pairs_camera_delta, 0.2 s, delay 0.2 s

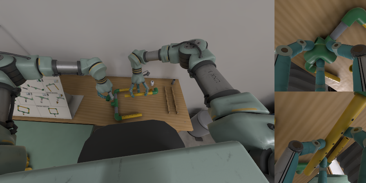R 12 6 657, 8 83 56, 10 55 -83, 56, tips 0 3 140, 42 31 147, -42 33 146. L -192 32 618, 0 61 79, 25 -77 59, 27, tips 0 21 145, 18 -11 145, -20 -11 146. Base. Head -7 53. Camera 602, 0 -60 -80

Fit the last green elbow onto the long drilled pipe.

R: position x=+0 y=+0 z=+0 grip=-15 thumb thumb_x=+0 thumb_y=+23 thumb_z=-21 index index_x=-5 index_y=-23 index_z=-3 middle middle_x=+6 middle_y=-23 middle_z=-2 | L: position x=+11 y=-3 z=-1 rotation rx=+0.0 ry=-13.0 rz=-16.9 grip=-15 thumb thumb_x=+0 thumb_y=-13 thumb_z=-6 index index_x=-19 index_y=+6 index_z=-9 middle middle_x=+20 middle_y=+11 middle_z=-11 | base forward=+0 left=+0 turn_left=+0.0 | head pan=-0.1 tilt=+0.0
